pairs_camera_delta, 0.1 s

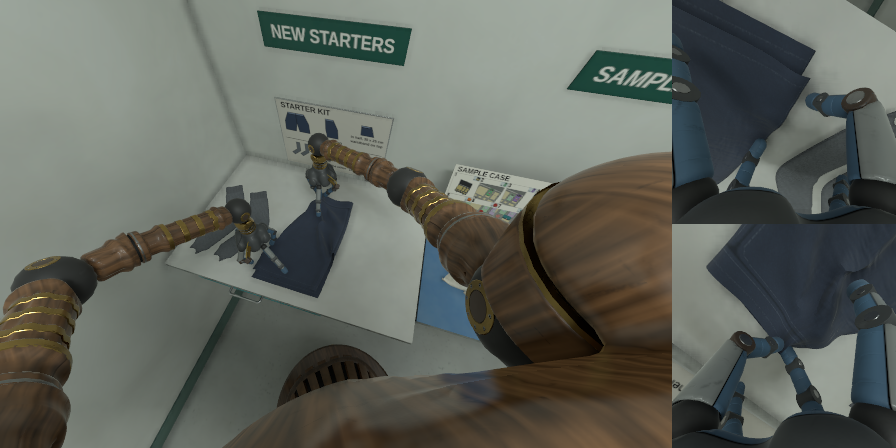R -64 -141 1150, 0 55 83, -99 -10 7, 0, tips 0 -13 177, 116 0 177, 0 5 180, -116 0 177. L -311 114 1018, 1 55 83, -63 65 -42, 89, tips 0 54 179, 146 0 157, 0 -55 179, -146 0 157. Base. Head -22 56. Camera 1738, 0 -55 -83

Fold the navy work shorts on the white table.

R: position x=+2 y=-4 z=+0 rotation rx=-0.1 ry=+0.6 rz=+0.8 thumb thumb_x=+0 thumb_y=+25 thumb_z=-18 index index_x=+0 index_y=+0 index_z=+0 middle middle_x=+0 middle_y=-43 middle_z=-37 ring ring_x=-1 ring_y=+0 ring_z=+0 | L: grip=+1 thumb thumb_x=+0 thumb_y=+0 thumb_z=+0 index index_x=+0 index_y=+0 index_z=+0 middle middle_x=+0 middle_y=+0 middle_z=+0 ring ring_x=+0 ring_y=+0 ring_z=+0
